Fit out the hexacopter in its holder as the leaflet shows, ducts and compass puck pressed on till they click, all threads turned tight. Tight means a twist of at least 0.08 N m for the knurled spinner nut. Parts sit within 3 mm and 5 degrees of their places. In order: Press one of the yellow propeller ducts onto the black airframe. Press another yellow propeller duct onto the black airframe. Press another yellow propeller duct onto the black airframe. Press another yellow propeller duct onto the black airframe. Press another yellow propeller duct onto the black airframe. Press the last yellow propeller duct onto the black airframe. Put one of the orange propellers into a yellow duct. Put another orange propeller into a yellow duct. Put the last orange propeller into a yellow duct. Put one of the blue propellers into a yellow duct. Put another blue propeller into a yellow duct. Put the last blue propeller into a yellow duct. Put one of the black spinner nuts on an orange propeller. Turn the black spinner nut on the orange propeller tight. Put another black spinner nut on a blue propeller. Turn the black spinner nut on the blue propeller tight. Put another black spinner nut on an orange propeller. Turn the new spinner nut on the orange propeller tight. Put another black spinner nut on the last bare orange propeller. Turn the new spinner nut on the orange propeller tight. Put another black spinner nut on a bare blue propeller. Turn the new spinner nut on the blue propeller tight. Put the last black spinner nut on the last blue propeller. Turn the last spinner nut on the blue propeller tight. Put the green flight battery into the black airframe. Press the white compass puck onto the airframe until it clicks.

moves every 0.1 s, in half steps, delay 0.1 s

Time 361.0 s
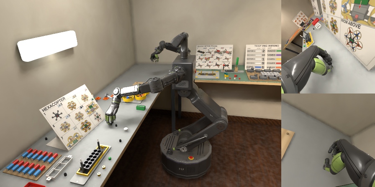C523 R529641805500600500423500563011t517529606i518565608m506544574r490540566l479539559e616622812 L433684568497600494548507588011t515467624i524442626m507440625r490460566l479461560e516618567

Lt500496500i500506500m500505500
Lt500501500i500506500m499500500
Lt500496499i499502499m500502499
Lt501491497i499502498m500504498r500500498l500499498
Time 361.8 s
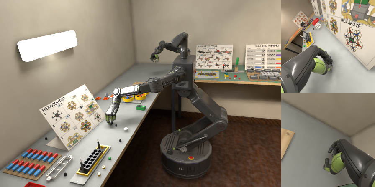C523 R529641805500600500423500563011t517529606i518565608m506544574r490540566l479539559e616622812 L433684568497600494548507588006t516464624i524446625m507442625r490460563l479461557e517618567

Ll501499498
Lr500500497l500499498
L500484500
L500462500
L502434502r499499499l500499498
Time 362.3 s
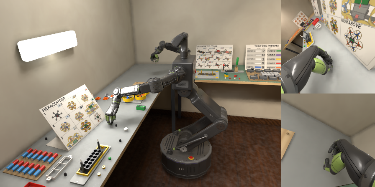C523 R529641805500600500423500563011t517529606i518565608m506544574r490540566l479539559e616622812 L432681568497600494548507588006t515465624i524446625m507442625r491460559l479459554e517618566

L503412505
L505400515
L510402532m499505498r500499499
L518416556t500493498i499503499
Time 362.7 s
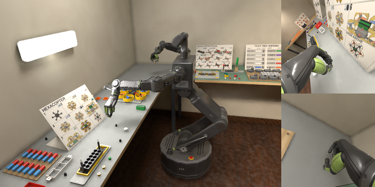C523 R529641805500600500423500563011t517529606i518565608m506544574r490540566l479539559e616622812 L433665569496600494547507588006t515465624i524446625m507442625r490459558l478459552e519616565

L524438578t500492498r500499498l500500499
L529462593500500498500t500491498i499504499
L532480602r500499499
L531492604m500506497r500499499
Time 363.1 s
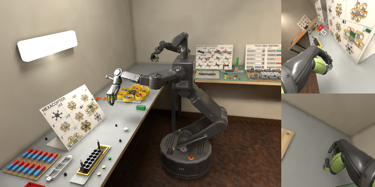C523 R529641805500600500423500563011t517529606i518565608m506544574r490540566l479539559e616622812 L439651588497600494548507588005t515464624i524446625m506443625r490458557l478459551e515610569

L531498604e469474533
L531500604
L532498602
L533498604e461468556
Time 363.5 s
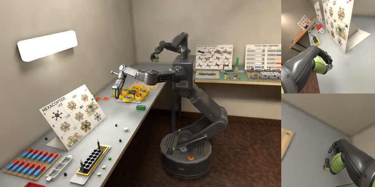C523 R529641805500600500423500563011t517529606i518565608m506544574r490540566l479539559e616622812 L446650611497600494548507588005t515464624i524446625m506443625r490457556l478459551e507605578

L532498602e468450561
L532498602502500500500e471444570
L532498600e472452576
L532504600e474456583
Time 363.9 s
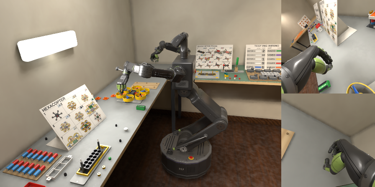C523 R529641806500600500423500563011t517529606i518565608m506544574r490540566l479539559e616621812 L453650634496600494548507588005t515464624i524446625m506443625r490457556l478459551e500594594

L533514598e475466589
L529534587e474486583
L522558567
L513562541
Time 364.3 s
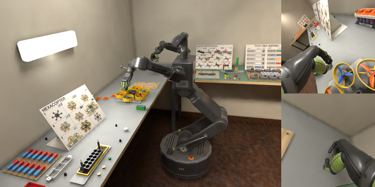C523 R529641806500600500423500563011t517529606i518565608m506544574r490540566l479539559e616622812 L458655653496600494548507588005t515464624i524446625m506443625r490457556l478459551e495590608

L505554517
L504536501
L503514496
L500502498500500500500
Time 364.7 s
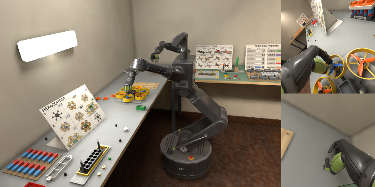C523 R529641806500600500423500563011t517529606i518565608m506544574r490540566l479539559e616622812 L460666659497600494548507588005t515464624i524446625m506443625r490457556l478459551e491595614

L500498498
hold
Lt499491497i499503499
hold
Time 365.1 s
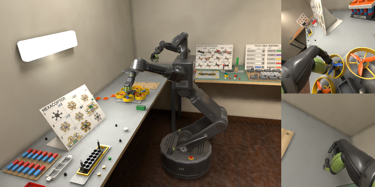C523 R529641806500600500423500563011t517529606i518565608m506544574r490540566l479539559e616622812 L460667659497600494548507588005t515464624i524446625m506443625r490457556l478459551e491595615

L501498494
hold
hold
L501498496
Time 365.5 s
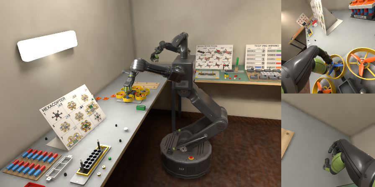C523 R529641806500600500423500563011t517529606i518565608m506544574r490540566l479539559e616622812 L460667658497600494548507588005t515464624i524446625m506443625r490457556l478459551e491595614

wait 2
L502504500
L502510502500500502500
L500510502
L500506498
